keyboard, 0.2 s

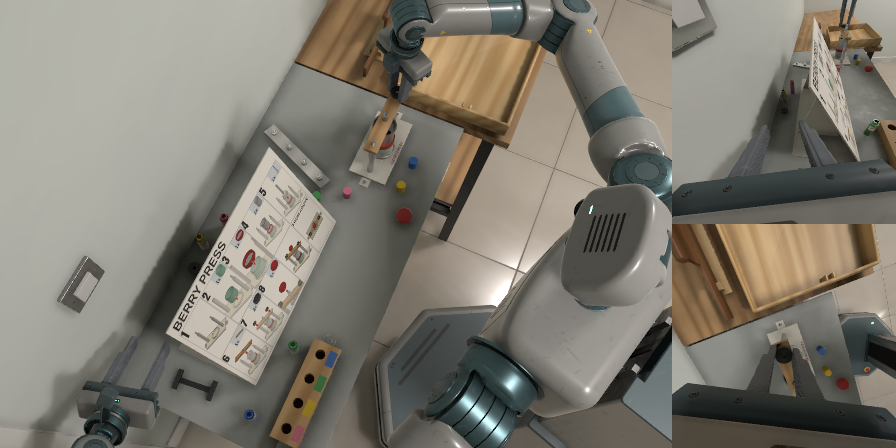R 146 1272 810, 0 100 0, 59 0 -81, 29. L -356 1237 216, 13 57 81, 99 0 -16, 53. Base. Camera 1434, 0 93 36, 100 0 0

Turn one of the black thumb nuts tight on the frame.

R> z14
